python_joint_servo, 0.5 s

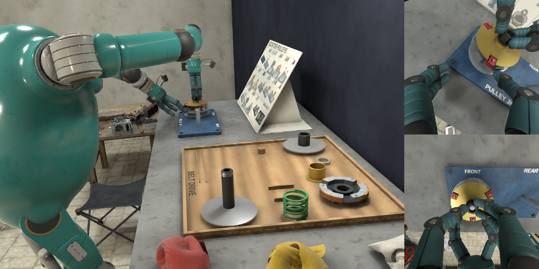R joints 99 21 -69 51 -94 92 -6, 583 -8 94, 0 0 -100, -57 -82 0, 10, tips 0 -15 146, 12 12 147, -12 14 146. L joints 77 49 -76 116 -149 64 3, 529 44 38, 64 -28 -71, -15 -96 24, 80, tips 0 49 145, 12 -48 147, -12 -48 147. Torso joints 468. Base. Camera -317 -1100 441, 60 72 -34, 75 -66 -7
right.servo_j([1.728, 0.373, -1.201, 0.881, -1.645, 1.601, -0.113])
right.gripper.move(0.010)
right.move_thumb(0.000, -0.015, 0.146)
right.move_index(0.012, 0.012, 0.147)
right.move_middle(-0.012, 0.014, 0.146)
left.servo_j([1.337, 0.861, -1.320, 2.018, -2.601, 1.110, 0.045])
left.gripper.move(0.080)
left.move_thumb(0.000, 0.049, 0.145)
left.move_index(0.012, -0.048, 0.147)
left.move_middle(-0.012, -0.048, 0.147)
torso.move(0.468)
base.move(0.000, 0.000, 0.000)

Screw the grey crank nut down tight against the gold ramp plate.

right.servo_j([1.706, 0.362, -1.155, 0.876, -1.694, 1.622, 0.952])
right.gripper.move(0.000)
right.move_thumb(0.000, -0.002, 0.140)
right.move_index(0.012, 0.000, 0.142)
right.move_middle(-0.012, 0.007, 0.144)
left.servo_j([1.337, 0.852, -1.323, 2.002, -2.601, 1.118, 0.048])
left.gripper.move(0.077)
left.move_thumb(0.000, 0.046, 0.146)
